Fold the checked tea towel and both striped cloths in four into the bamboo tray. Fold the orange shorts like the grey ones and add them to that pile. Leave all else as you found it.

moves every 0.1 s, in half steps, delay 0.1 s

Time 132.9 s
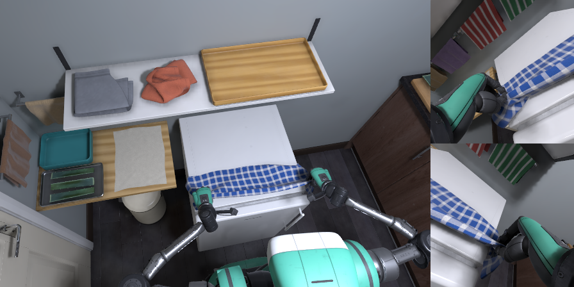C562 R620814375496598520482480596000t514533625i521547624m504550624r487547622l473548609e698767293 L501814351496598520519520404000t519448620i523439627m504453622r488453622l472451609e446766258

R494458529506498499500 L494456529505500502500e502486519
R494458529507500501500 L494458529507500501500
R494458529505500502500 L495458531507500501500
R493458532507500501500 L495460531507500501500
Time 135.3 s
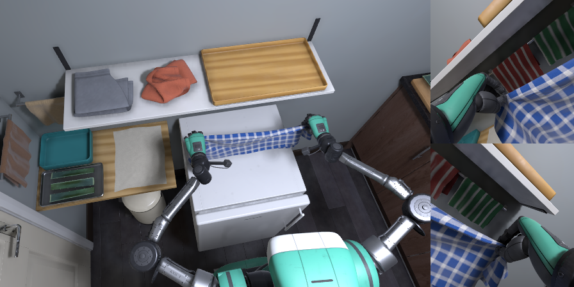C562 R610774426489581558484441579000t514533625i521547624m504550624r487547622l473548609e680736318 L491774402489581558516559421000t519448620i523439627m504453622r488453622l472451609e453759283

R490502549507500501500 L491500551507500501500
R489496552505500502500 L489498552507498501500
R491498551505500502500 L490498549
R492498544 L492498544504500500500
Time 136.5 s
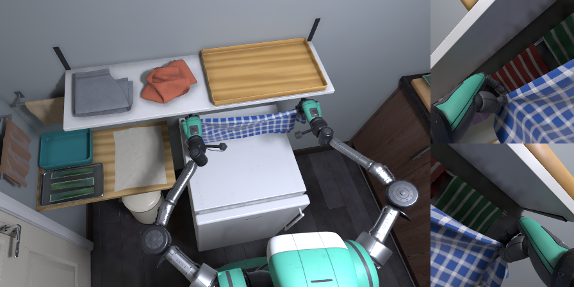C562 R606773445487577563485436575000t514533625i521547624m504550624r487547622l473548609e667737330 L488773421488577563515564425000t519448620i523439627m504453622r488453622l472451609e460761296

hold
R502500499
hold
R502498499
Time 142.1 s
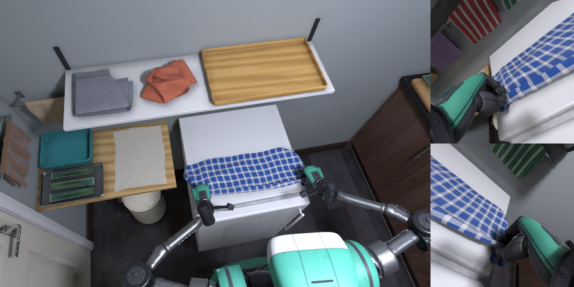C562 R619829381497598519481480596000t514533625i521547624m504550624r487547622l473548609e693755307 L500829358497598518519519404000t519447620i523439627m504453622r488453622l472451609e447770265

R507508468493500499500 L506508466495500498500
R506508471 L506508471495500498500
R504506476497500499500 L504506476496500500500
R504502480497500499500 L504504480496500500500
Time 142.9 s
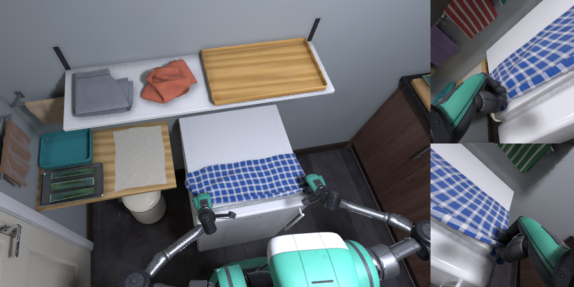C562 R620832372498599514481486597000t514533625i521547624m504550624r487547622l473548609e696761299 L502832349497599514519514403000t519447620i523439627m504453622r488453622l472451609e447769260

hold
hold
hold
R500498500
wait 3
R500500496t502512497i500496499m501500500r500502500l499502500 L501500497t502477485i496528488m501504498r500498500l500499500
R501500493t501503499i500508502m500509501r499511501l498508501 L502500495t499495496i497514494m500492501r499489501l498490502
R501498493t501490500i500520503m500520502r499522501l498521502 L503500492t497522504i498494498m500483502r499477501l499477501
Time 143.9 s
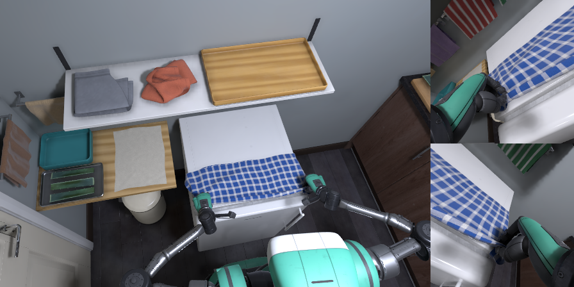C562 R620832372498599514481486597000t514533625i521547625m504550624r487547622l473549609e696762299 L502832349497599514519514403000t519447620i523439627m504453623r488453622l472450609e447769260

R501498493t500482500i500527501m500523501r499525501l500527500 L500498491t496536505i498484499m499472503r499474501l500474500
R501500493i500522499m500517500r501516499 L501500493t497541505i499484498m500473502r501484499l502482499
R501498493m500509499r501509499 L501500493t498524502m500484501r501490499l501491499
R502494495r501506499l501505499 L502496495t500507500i500497499m500495500l501496499
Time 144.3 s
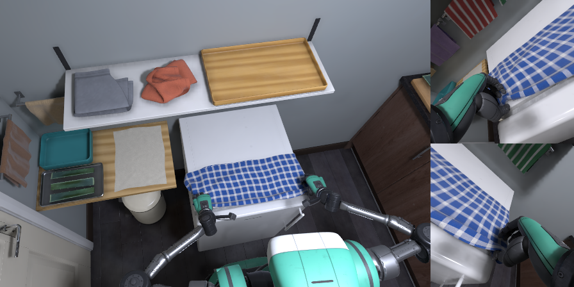C562 R621832370498599514481486597038t515520625i521572626m504573626r487572623l471575610e697763297 L502832347497599514519514403035t515477624i521426626m504428625r487427622l471425610e447769259

R503492496 L502492495t500499500
R501490497 L500490496m500501500
R501490497 L500490496
R500490496 L501488497
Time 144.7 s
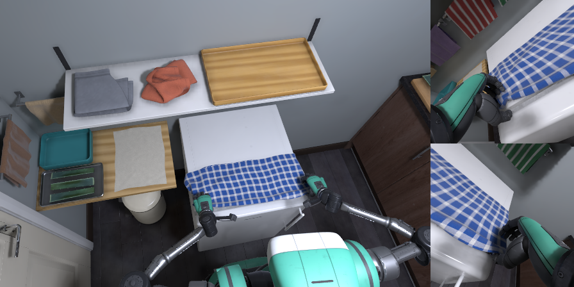C562 R621830369498599514481486597045t515517624i521576625m504576625r488577622l472580609e698765295 L502831346497599513519514403046t515484624i521423625m504422625r488423622l472421609e446769258

R500490496 L501490497
R501494497 L501494497
hold
hold
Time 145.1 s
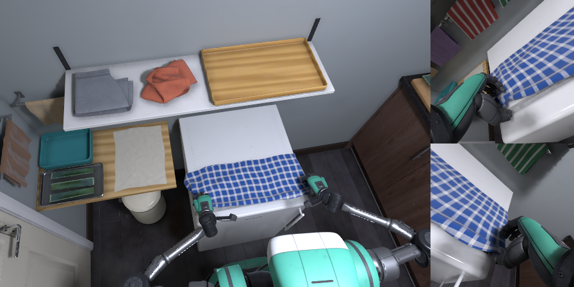C562 R621829369498599514481486597045t515517624i521576625m504576625r488578622l472580609e698767294 L502829345497599513519514403046t515484624i521423625m504423625r488423622l472421609e446768257

hold
R500492500 L501492502
R499484503501500502500 L499484503503500501500
R498476505503500501500 L497474504
R498470510503500501500 L495468504503500501500
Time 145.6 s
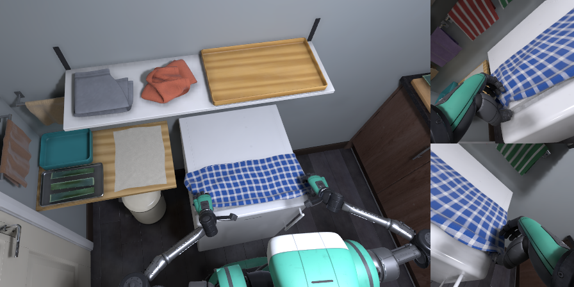C562 R621827369498599514481486597045t515517624i521576625m504576625r488578622l472580609e698767293 L502827346497599514519514403046t515484624i521423625m504423625r488423622l472421609e446768257

R497462512505500502500 L494462510504500500500
R499456516506500504500 L493456512507500501500
R498454519510500502500 L489454514510500502500
R497456521512500503500 L488456517512500503500
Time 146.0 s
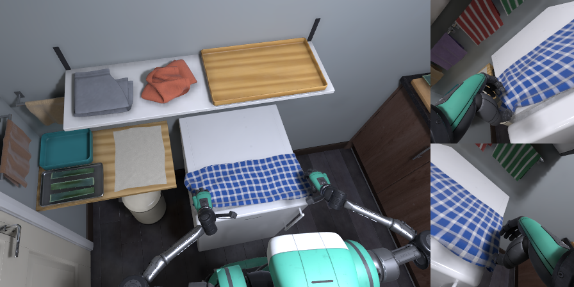C562 R620820372496598518481482597045t515517624i521576625m504576625r488578622l472580609e698768292 L501820348497598518519518403046t515484624i521423625m504423625r488423622l472421609e446767256

R496458524514500502500 L486458522515500504500
R497460526515500504500 L484460523515500504500
R497466526512500503500 L484466523514500502500
R497474521510500502500 L487472520512500501500
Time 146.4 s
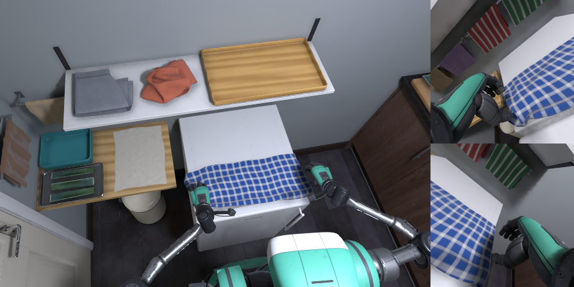C562 R620811377494596527482472594045t515517624i521576625m504576625r488578622l472580609e698767293 L498811352494596527518528406046t515484624i521423625m504423625r488423622l472421609e446765254

R499480516509500500500 L490480516507500501500
R500486513507500501500 L493486512505500502500
R499492507 L496492506
hold
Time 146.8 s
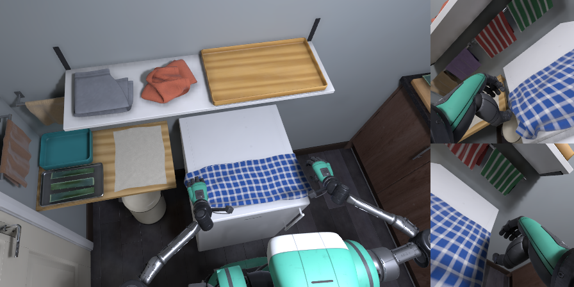C562 R619806381494594533482466592045t515517624i521576625m504576625r488578622l472580609e698765294 L496806356493594533518534408046t515484624i521423625m504423625r488423622l472421609e446765254

L500500500
L500500500
hold
R500500500499500503500
R496502497497500504500
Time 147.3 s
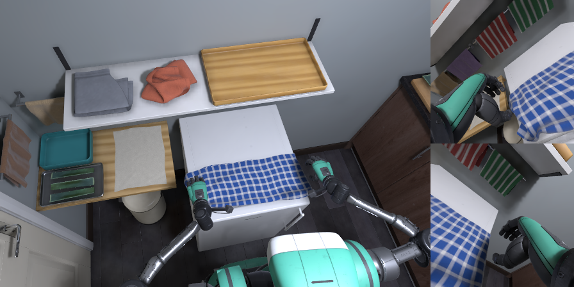C562 R619806381493594533482466592045t515517624i521576625m504576625r488578622l472580609e698765294 L496806357493594533518534408046t515484624i521423625m504423625r488423622l472421609e446765254

R493504495493500508500
R486506489491500513500
R480506487487502520500
R474506484483502524500
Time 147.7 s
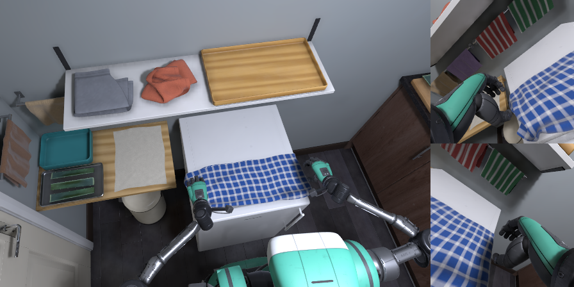C562 R617807380486595528485470594045t515517624i521576625m504576625r488578622l472580609e698765294 L496806357493594533518534408046t515484624i521423625m504423625r488423622l472421609e446765254

R471506481478504528500
R467504478475504532500
R462502476471506536500
R458498473468508540500
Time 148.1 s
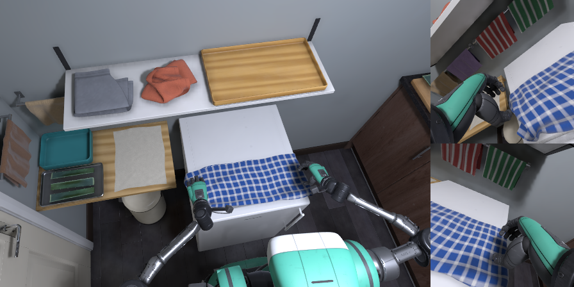C562 R609808375466593514493483598045t515517624i521576625m504576625r488578622l472580609e698764295 L496806357493594533518534408046t515484624i521423625m504423625r488423622l472421609e446765254

R455492471464510544500
R452484470461512548500
R452476470458514551500
R451470473454516556500
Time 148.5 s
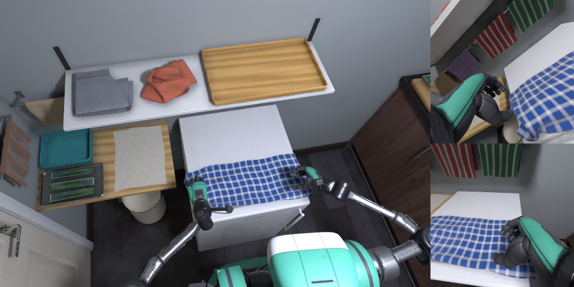C562 R598805368438578495502509600045t515517624i521576625m504576625r488578622l472580609e698762296 L496806357493594533518534408046t515484624i521423625m504423625r488423622l472421609e446765254

R451462477450518557500
R454452482446522559500
R459444489441524562500
R462438496437526564500e498498505
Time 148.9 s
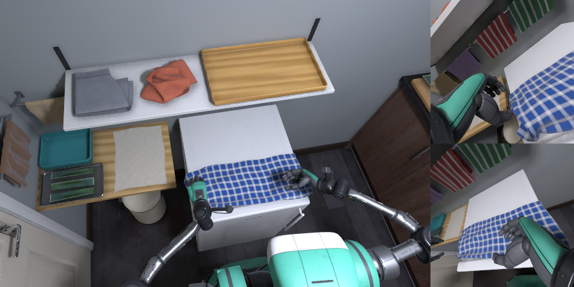C562 R586794363408535484504551586045t515517624i521576625m504576625r488578622l472580609e697760297 L496806357493594533518534408046t515484624i521423625m504423625r488423622l472421609e446765254

R469432504436528564500e498498505
R477430516431530564500e499496507
R486428527428532563500 Le499494498
R494434534425534565500
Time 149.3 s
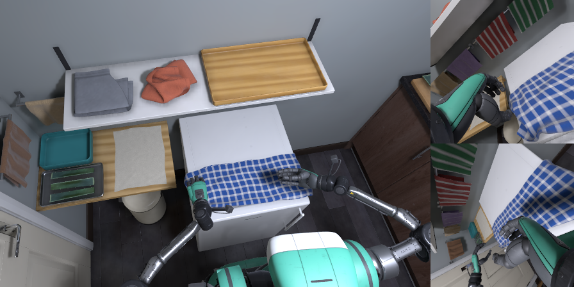C562 R581779366401490497490582557045t515517624i521576625m504576625r488578622l472580609e697759299 L496806357493594533518534408046t515484624i521423625m504423625r488423622l472421609e446765254

R504438540423536566500
R514448551420536565500
R522456558418536564500
R527468560417536562500
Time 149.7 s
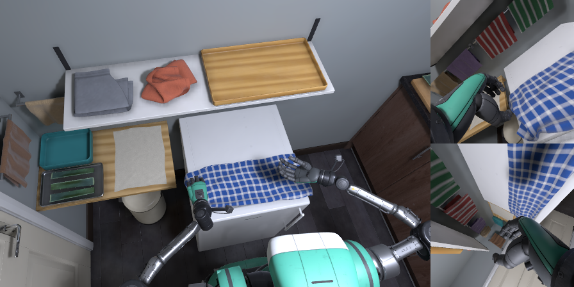C562 R583765377419456539458590513045t515517624i521576625m504576625r488578622l472580609e696757300 L496806356493594533518534408046t515484624i521423625m504423625r488423622l472421609e446765254

R532480558417536562500
R537492558416536561500
R537508553416536561500
R536518547417538558500
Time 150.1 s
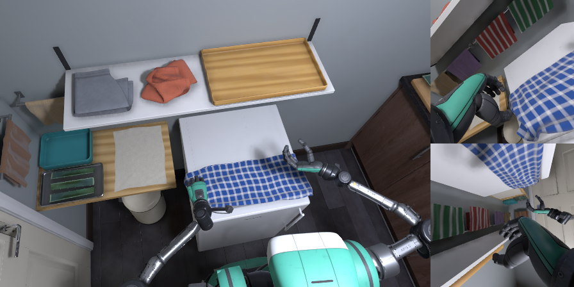C562 R591763392455465582422560482045t515517624i521576625m504576625r488578622l472580609e695756302 L496806356493594533518534408046t515484624i521423625m504423625r488423622l472421609e446765254

R537530540418538555500e496492506
R534536530419536553500e496496506
R529546519420534550500
R526548512424536545500
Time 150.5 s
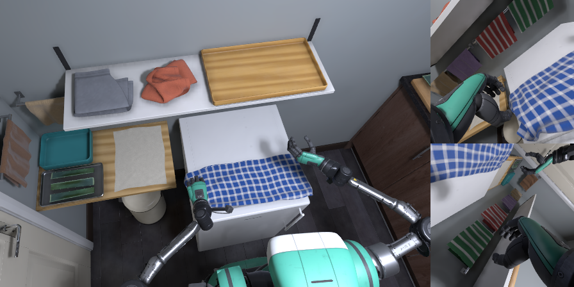C562 R600771400486509599402512485045t515517624i521576625m504576625r488578622l472580609e694754303 L496806357493594533518534408046t515484624i521423625m504423625r488423622l472421609e446765254

R522552505427536537500
R521554497433534530500e494490510
R515554486434532525500
R512554479437530522500
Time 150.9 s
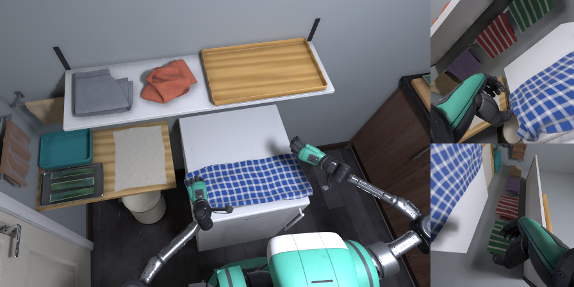C562 R605786399502561579403483516045t515517624i521576625m504576625r488578622l472580609e693751305 L496806357493594533518534408046t515484624i521423625m504423625r488423622l472421609e446765254

R508546471440528518500
R503540465443526516500
R501536460446522513500
R498530459452520510500
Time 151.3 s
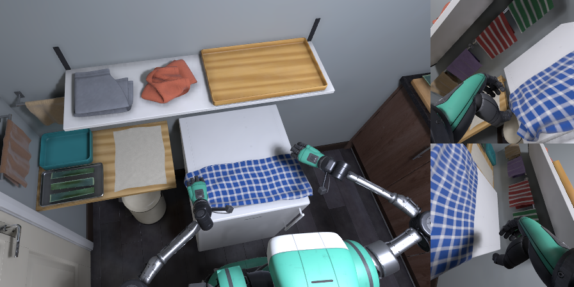C562 R606795392505586551409482538045t515517624i521576625m504576625r488578622l472580609e691748307 L496806357493594533518534408046t515484624i521423625m504423625r488423622l472421609e446765254

R497524461456518510500
R495518462460516508500
R495514462463512507500
R495510467470510506500
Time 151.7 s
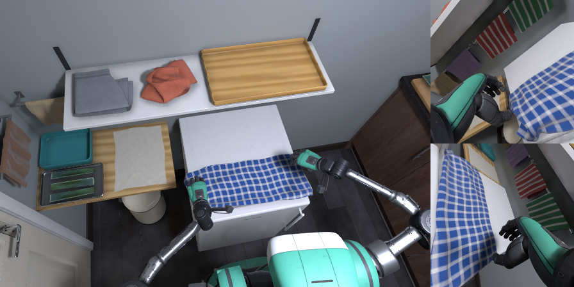C562 R606800383503598521416491554045t515517624i521576625m504576625r488578622l472580609e690746308 L496806357493594533518534408046t515484624i521423625m504423625r488423622l472421609e446765254

R495506471474508506500
R496504478479506503500
R496502482484506503500
R498502487489504501500
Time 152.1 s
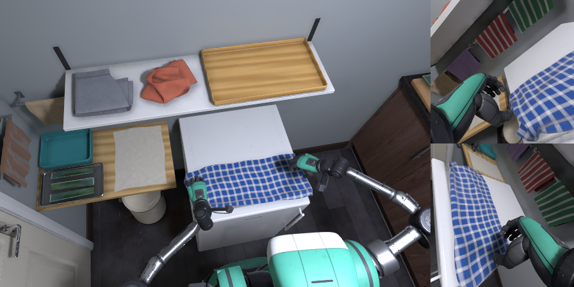C562 R604802377501600504419498559045t515517624i521576625m504576625r488578622l472580609e689745309 L496806357493594533518534408046t515484624i521423625m504423625r488423622l472421609e446765254

R499500494
R499500498498500501500
hold
hold
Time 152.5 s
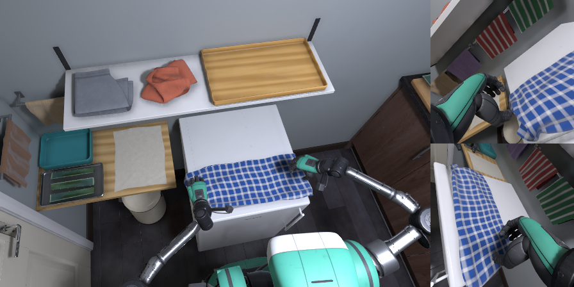C562 R604802375500600500420500560045t515517624i521576625m504576625r488578622l472580609e689744309 L496806356493594533518534408046t515484624i521423625m504423625r488423622l472421609e446765254

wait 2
L502500499500500496500
L505504497500498491500
L510508497498496483500
L515510495498496477500
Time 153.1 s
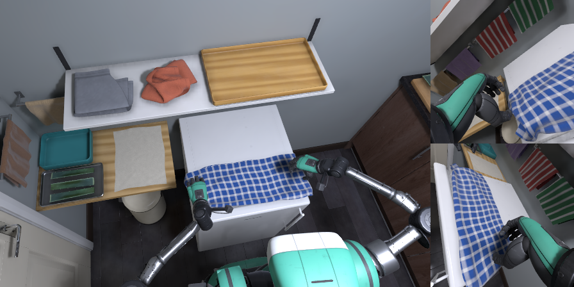C562 R604802375500600500420500560045t515517624i521576625m504576625r488578622l472580609e689745309 L496806356496594533519533408046t515484624i521423625m504423625r488423622l472421609e446765253

L517510494496494469500
L522512491494490461500
L527512491493486452500
L531510490492484446500
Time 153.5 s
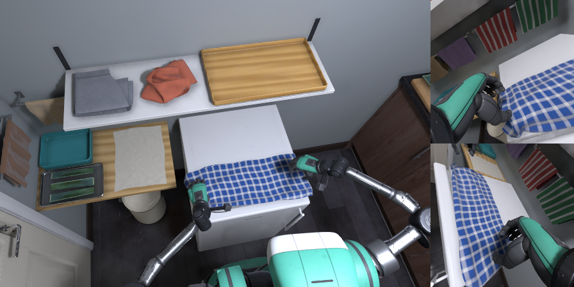C562 R604802375500600500420500560045t515517624i521576625m504576625r488578622l472580609e689745309 L501809355515594531530525408046t515484624i521423625m504423625r488423622l472421609e446765252

L533508491488482439500
L538504491487480431500
L547494491484478421500
L560482491481482420500
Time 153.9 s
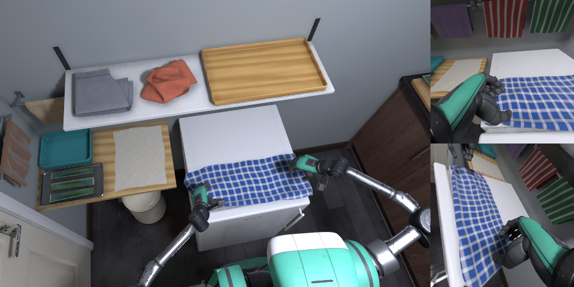C562 R604802375500600500420500560045t515517624i521576625m504576625r488578622l472580609e689745309 L509810353550582529548501412046t515484624i521423625m504423625r488423622l472421609e446765249

L570468493480490423500
L574456497482496426500
L572444501480498427500
L566434504480496425500
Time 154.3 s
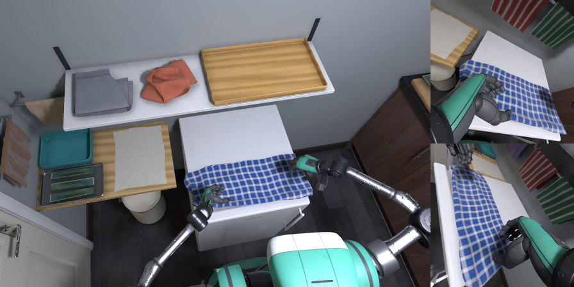C562 R604802375500600500420500560045t515517624i521576625m504576625r488578622l472580609e689745309 L525803352585546526546462420046t515484624i521423625m504423625r488423622l472421609e446766250

L559426507479492424500e500498522
L547420510475490421500e499492521
L536414518473488417500e500492522
L522414527471486416500e501496524
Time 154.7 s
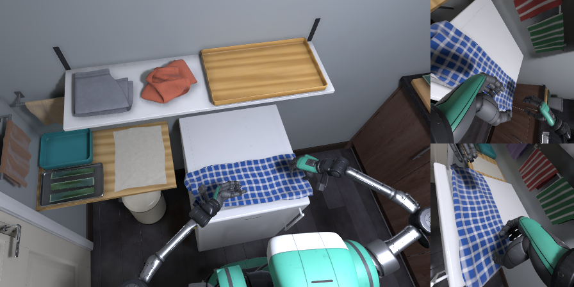C562 R604802375500600500420500560045t515517624i521576625m504576625r488578622l472580609e689745309 L537786353596499527519431430046t515484624i521423625m504423625r488423622l472421609e446765255

R500498500 L508416534467482418500e504496527
L495422540464480417500e504496527
L482432546462478416500
L470446552458474418500
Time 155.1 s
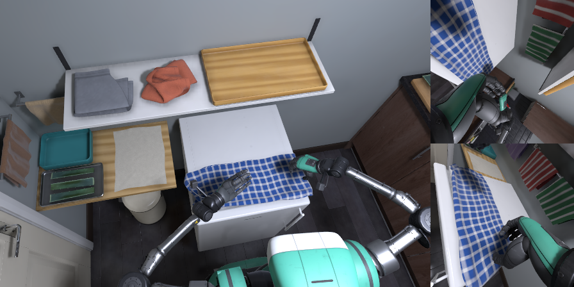C562 R604802375500600500420500560045t515517624i521576625m504576625r488578622l472580609e689744309 L539766361576453545479417448046t515484624i521423625m504423625r488423622l472421609e446764260

L463458556457472421500
L456470557455468422500
L454484558455466424500
L455498553452464428500
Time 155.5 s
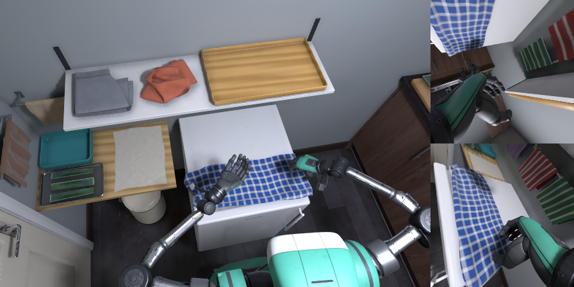C562 R604802375500600500420500560045t515517624i521576625m504576625r488578622l472580609e689744309 L528756375524440577437430465046t515484624i521423625m504423625r488423622l472421609e448760268

L456516546452464432500
L458532538450462438500
L462546527447460441500
L466554512445460446500
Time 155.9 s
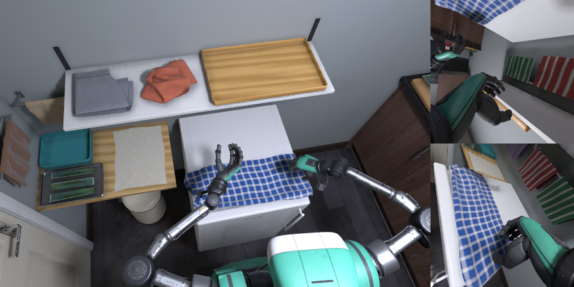C562 R604802375500600500420500560045t515517624i521576625m504576625r488578622l472580609e689744309 L518760385482465592419451466046t515484624i521423625m504423625r488423622l472421609e449757273

L470562501445460451500e510474524
L472566493447462450500e510474520
L472566489448466443500e508482512
L476560487453468439500e501492502
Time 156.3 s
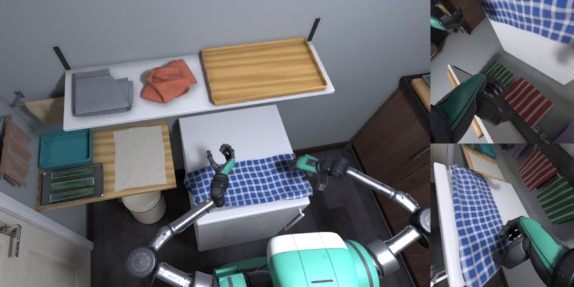C562 R604802375500600500420500560045t515517624i521576625m504576625r488578622l472580609e689745309 L510775386452514587415468458046t515484624i521423625m504423625r488423622l472421609e452753278

L483552484454468438500e501496502
L493544481458470440500e499494503
L501534479461470443500e498494501
L506528480463472447500e499498503
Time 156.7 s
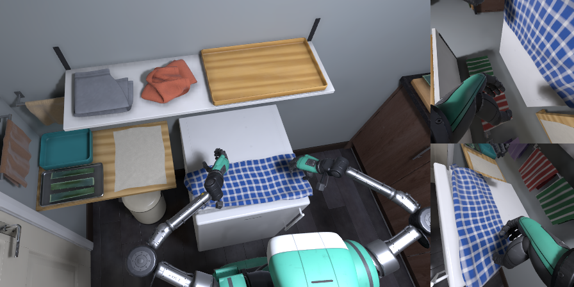C562 R604802375500600500420500560045t515517624i521576625m504576625r488578622l472580609e689744309 L506788382451561562417490445046t515484624i521423625m504423625r488423622l472421609e452751278

L508520480465474450500e499498503
Re499506503 L511514481469474455500e500496500
L513510480471476458500e502498499
L513512480471478463500
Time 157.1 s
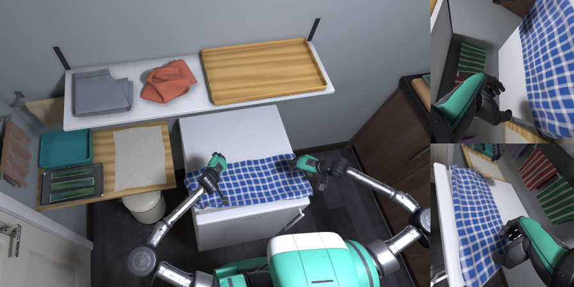C562 R604802375500600500420500560045t515517624i521576625m504576625r488578622l472580609e689745309 L509794376469588535429503430046t515484624i521423625m504423625r488423622l472421609e452751278

L509516482474480468500
L507524483475482472500
L506524486477484476500e498500501
L505522487480486481500
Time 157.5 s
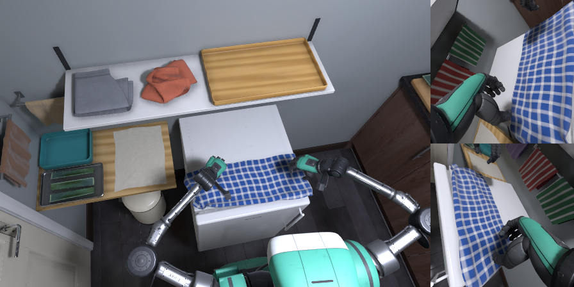C562 R604802375500600500420500560045t515517624i521576625m504576625r488578622l472580609e689745309 L512798372489598514441505419046t515484624i521423625m504423625r488423622l472421609e452752279

L504518489482490486500
L503514492489494490500
L502506495494496496500
hold
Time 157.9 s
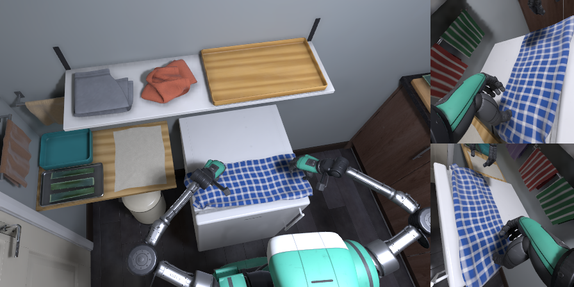C562 R604802375500600500420500560045t515517624i521576625m504576625r488578622l472580609e689745309 L513802369500600501448500415046t515484624i521423625m504423625r488423622l472421609e452752279

L502500499500500500500
hold
L500500500
Rt500497500i500504500m500504500r500503500l500503500 Lt500504500i500496500m500496500r500495500l500496500
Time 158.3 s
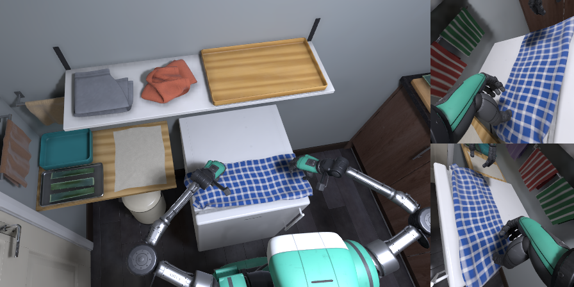C562 R604802375500600500420500560045t515517624i521576625m504576625r488578622l472580609e689745309 L513802369500600500449500414046t515484624i521423625m504423625r488423622l472421609e452752279

R494500496500496500500t500491500i500509500m500509500r500508500l500508500 L503500505500504500500t500510500i500490500m500490500r500490500l500490500
R490502494500492500500t500486500i500514500m500514500r500514500l501510500 L508502512500508500500t500515500i500485500m500485500r500485500l500486498
R485504492500488500500t500483500i500516500m500516500r500517500l500512498 L514504520500512500500t500517500i500483500m500483500r500484500l500486496
R480506490500484500500t500485500i500514500m500514500r500514500l500510497 L518506524500516500500t500513500m500487500r500487500l500490496
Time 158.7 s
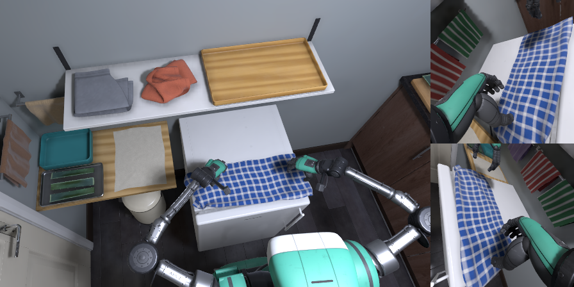C562 R603802374500600500418500557067t515506625i521588626m504588625r488588622l473589609e689745310 L514803370500600500445500416069t515495624i521410625m504411625r488410622l472408608e453752281

R472508487500480500500l500508496 L526508530500520500500t500508500i500493500
R468510484500478500500 L527512533500524500500
R467512483500476500500l500503499 L530514534502526499500
R467514483500476500500l500499501 L531516532502524499500
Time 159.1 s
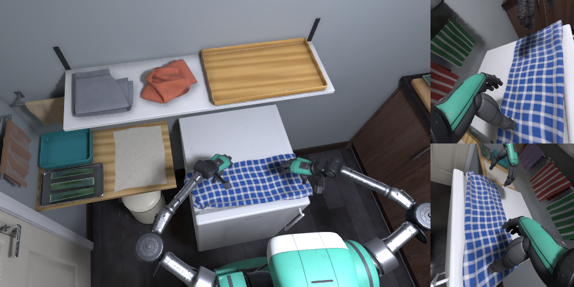C562 R597804372500600500410500545090t514494625i521599625m504599625r487599622l473599605e686743313 L519805377500600500433500426090t515506624i521401625m504401625r488400622l472401605e456753289

R466514485500476500500l500499501 L533518531500524500500
R466516485500476500500l499500500 L532516529500524500500
R466518485498476501500l500501499 L533518526500524500500e533508542
R464520486499476503500 L533518526502524499500
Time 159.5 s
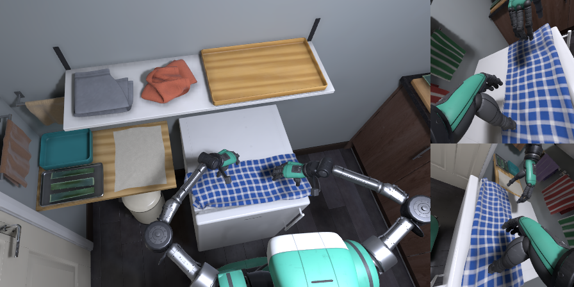C562 R589808368501600500403501526090t515494625i521599625m504599625r487599622l472597606e681742319 L527809384500600500419500441090t515506624i521400625m504401625r488400622l472401605e464757300

R464520486501476502500l500502499 L534520524502524499500
R465522488500478500500 L535524521500524500500
R465520488500478500500 L536522520500524500500
R463522489500478500500 L538522519500522500500
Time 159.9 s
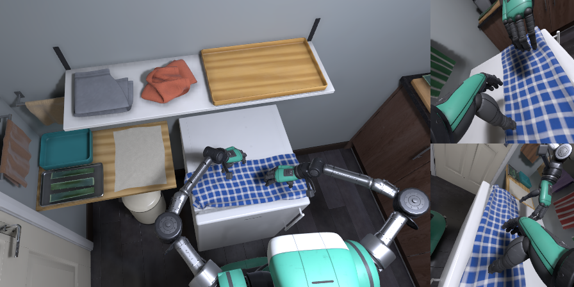C562 R582812366500600500401500511090t515494625i521599625m504599625r487599622l473598606e677742324 L533813388500600500411500454090t515506624i521400625m504401625r488400622l472401605e470759306

R463524489500478500500 L539522517500518500500
R463524489500480500500e465502528 L539524517502514499500
R464528491501482502500e464500526 L538528515502512499500e537514526
R463530489501484502500 L540530514500512500500
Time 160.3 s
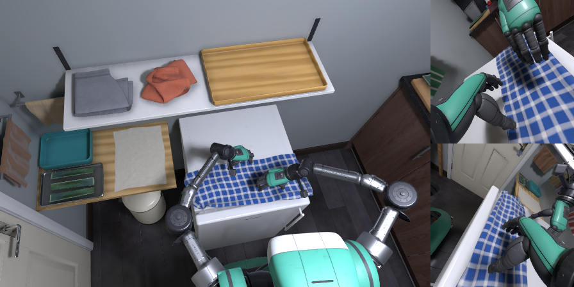C562 R574817364501600500400501496090t515494625i521599625m504599625r487599622l473598606e670743330 L542818392500600500406500466090t515506624i521400625m504401625r488400622l472401605e478764313

R463532489500484500500 L543528515500512500500
R464534491500484500500 L541532511500512500500
R468530493500486500500 L536528509500510500500
R474526492500488500500 L529524508502508499500
